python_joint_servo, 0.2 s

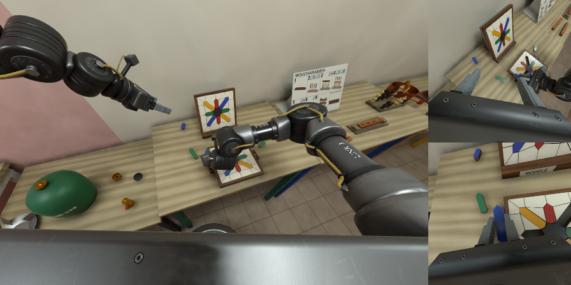R joints 74 6 -106 107 -61 -57 -25, 492 32 887, 57 27 -78, 43 -90 -1, 22. L joints 118 52 -109 126 -49 -6 -56, 535 203 1155, 47 -43 -77, -67 -74 0, 80. Torso joints 800. Base. Head 1 53. Camera 124 1 1487, 60 1 -80, 2 -100 0
right.servo_j([1.300, 0.096, -1.847, 1.859, -1.063, -0.990, -0.438])
right.gripper.move(0.022)
left.servo_j([2.057, 0.899, -1.899, 2.203, -0.851, -0.105, -0.983])
left.gripper.move(0.080)
torso.move(0.800)
base.move(0.000, 0.000, 0.000)
head.move(0.017, 0.933)

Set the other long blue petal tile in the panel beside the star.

right.servo_j([1.313, 0.092, -1.847, 1.846, -1.271, -1.007, -0.117])
right.gripper.move(0.013)
left.servo_j([2.058, 0.899, -1.899, 2.203, -0.852, -0.104, -0.983])
